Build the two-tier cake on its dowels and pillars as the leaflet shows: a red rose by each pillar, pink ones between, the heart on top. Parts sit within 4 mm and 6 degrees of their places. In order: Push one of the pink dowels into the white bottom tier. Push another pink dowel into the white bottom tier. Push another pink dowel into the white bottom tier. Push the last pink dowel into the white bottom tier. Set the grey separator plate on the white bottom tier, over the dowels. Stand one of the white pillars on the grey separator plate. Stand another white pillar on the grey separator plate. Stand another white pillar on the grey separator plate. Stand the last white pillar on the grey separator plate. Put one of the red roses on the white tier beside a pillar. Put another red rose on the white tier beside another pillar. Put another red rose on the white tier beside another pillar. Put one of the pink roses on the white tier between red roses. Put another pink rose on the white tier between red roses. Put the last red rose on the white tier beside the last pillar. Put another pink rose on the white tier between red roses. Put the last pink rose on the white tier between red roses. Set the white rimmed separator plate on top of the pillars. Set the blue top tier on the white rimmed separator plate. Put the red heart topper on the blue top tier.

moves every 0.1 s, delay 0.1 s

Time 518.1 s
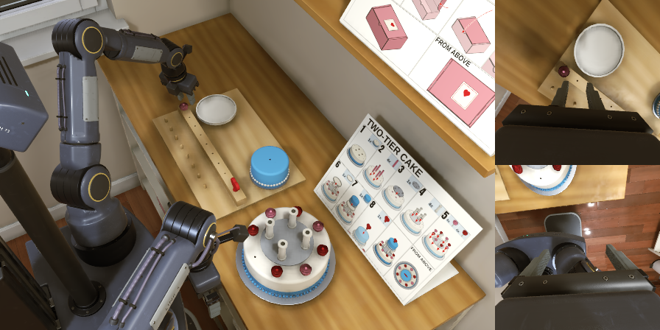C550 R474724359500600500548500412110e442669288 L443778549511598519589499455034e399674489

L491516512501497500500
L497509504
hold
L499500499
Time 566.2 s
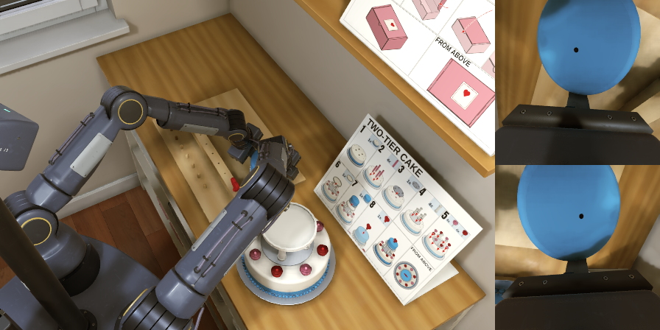C550 R526797482524593529558463573000e505698400 L500797503523593530443537427000e423702462

R488498508 L510498490500501499500
R489492508 L510493490
R489483507 L509484490
R489467505 L507468489
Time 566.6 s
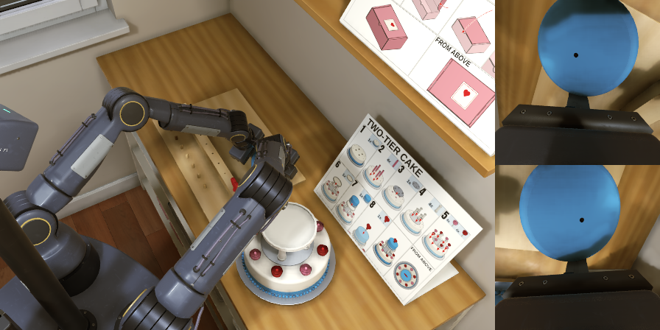C550 R526796483524593529558463573000e504697400 L501796503522593530443537427000e423701461

R488456502 L504456488
R487449498 L501450485
R485451492 L497452480
R481455484 L492455473
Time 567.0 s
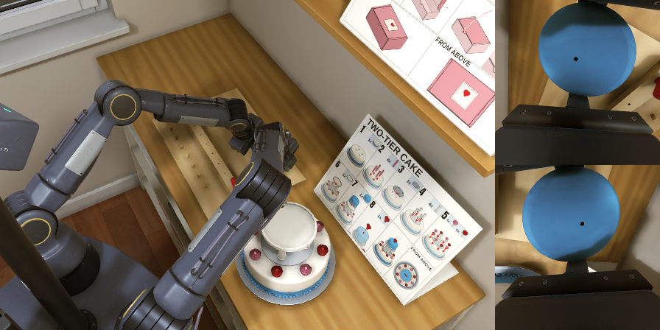C550 R524779481524593529558463572000e502687393 L500780500523593530443538427000e418690458

R477462475e494471473 L488462465
R477469467 L487469458
R481473463 L490474454
R487475460500500500500 L495476452
